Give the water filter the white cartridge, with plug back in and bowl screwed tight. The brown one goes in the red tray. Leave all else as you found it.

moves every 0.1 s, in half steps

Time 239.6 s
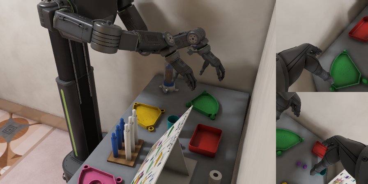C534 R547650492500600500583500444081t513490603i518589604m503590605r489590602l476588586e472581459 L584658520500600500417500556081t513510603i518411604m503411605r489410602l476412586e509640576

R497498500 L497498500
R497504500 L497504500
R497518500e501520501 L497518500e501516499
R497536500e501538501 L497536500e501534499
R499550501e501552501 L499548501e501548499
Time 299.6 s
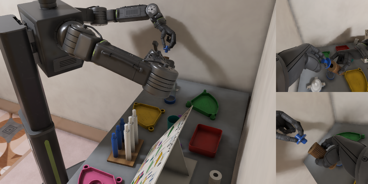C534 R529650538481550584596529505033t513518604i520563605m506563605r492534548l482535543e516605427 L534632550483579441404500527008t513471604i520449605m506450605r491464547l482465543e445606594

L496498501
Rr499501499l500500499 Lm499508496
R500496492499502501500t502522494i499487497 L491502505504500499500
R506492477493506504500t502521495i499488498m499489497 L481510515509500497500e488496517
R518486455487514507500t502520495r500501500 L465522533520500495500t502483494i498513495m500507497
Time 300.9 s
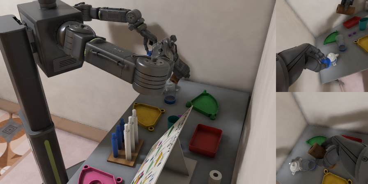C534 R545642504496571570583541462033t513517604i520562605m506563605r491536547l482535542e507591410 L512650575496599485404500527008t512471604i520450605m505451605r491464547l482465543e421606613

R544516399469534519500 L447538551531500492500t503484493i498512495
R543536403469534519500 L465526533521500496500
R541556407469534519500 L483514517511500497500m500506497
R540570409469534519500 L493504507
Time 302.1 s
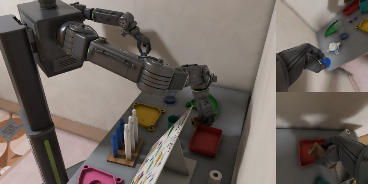C534 R566675457497596526531526409033t513517604i520562605m506563605r491536547l482535542e512596417 L505656583500600500404500527008t513471604i520450605m506451605r491464547l482465543e413606616

R515558461e523518541
R507540482e515510527
R500522494497502500500
hold
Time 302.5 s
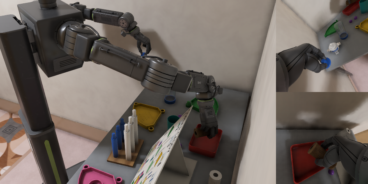C534 R569683452495598520524521405033t513517604i520562605m506563605r491536547l482535542e515599422 L505656583500600500404500527008t513471604i520450605m506451605r491464547l482465543e413606616

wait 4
L497500500
R497496500
hold
L497500500
hold
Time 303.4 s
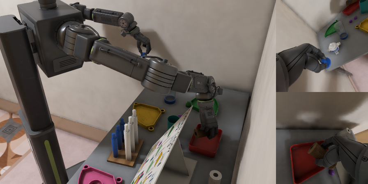C534 R569683452495598520524521405033t513517604i520562605m506563605r491536547l482535542e515599422 L505656583500600500404500527008t513471604i520450605m506451605r491464547l482465543e413606616

hold
R500512503
R503526506
R503540509
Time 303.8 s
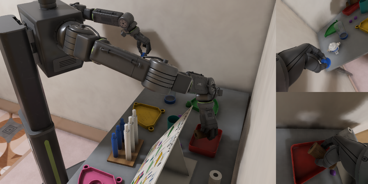C534 R569686453495598520524521405033t513517604i520562605m506563605r491536547l482535542e515600423 L505656583500600500404500527008t513471604i520450605m506451605r491464547l482465543e413606616

R504546510
R504546510
R504540510t502514497i499492498m499493498
R501530504t501505500i500497500m500497500
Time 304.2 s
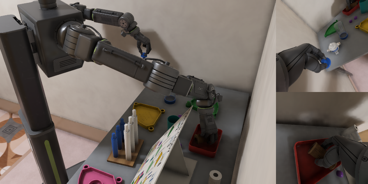C534 R570694454494598520524521405033t513517604i520562605m505563605r491536547l482535542e516604428 L505656583500600500404500527008t513471604i520450605m506451605r491464547l482465543e413606616

R500518503t500499500i500501500m500501500
R497508500i500501500
Rt500499500i500502500m500502500
Rt500498500i500503500m500503500
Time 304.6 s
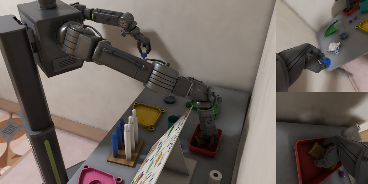C534 R570696454495598520524521405037t513515604i520564605m506565605r491536547l482535542e517605429 L505656583500600500404500527008t513471604i520450605m506451605r491464547l482465543e413606616

Rt500494500i500506500m500506500r500499501l500500501
Rt500490500i500509500m500509500
Rm500507500r500498505l500499503
Rr500499504l501497504
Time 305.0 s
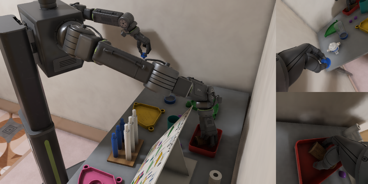C534 R570696454495598520524521405055t513506604i520573605m506573605r492534550l481534544e517605429 L505656583500600500404500527008t513471604i520450605m506451605r491464547l482465543e413606616

Rt500498500l501498505
R497488500t500497500i500503500m500503500r500501503l500500503
R497472500r500501503l500501502
R499450499r500500502l500500502
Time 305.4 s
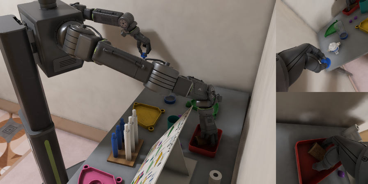C534 R570693455495598520524521405060t513503604i520576605m506576605r492535554l482533548e517605428 L505656583500600500404500527008t513471604i520450605m506451605r491464547l482465543e413606616

R500430497500498500500r500500502
R503424494500488500500
R504426490497472500500r500499501
R506434489496460501500
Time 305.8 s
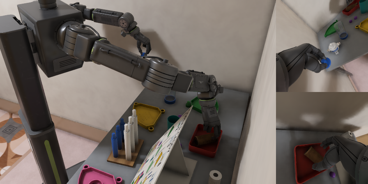C534 R571682453493598519533520408061t513502604i520576605m506576605r492534555l482533550e515600423 L505656583500600500404500527008t513471604i520450605m506451605r491464547l482465543e413606616

R507438487496454501500
R510440487496452501500e488470473
R510442485496452501500
R510442485496450501500 Lt503484494i497513494m499505498
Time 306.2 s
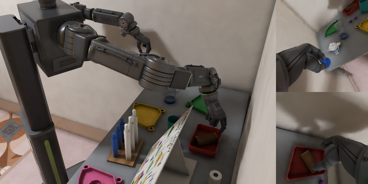C534 R573672451488598514557518420061t513502604i520576605m506576605r492534555l482533550e513595417 L505656583500600500404500527008t513471604i520450605m506451605r491464547l482465543e413606616

R510442485496450501500
R509440486496450501500
R509440486496452501500
R509442486496452501500
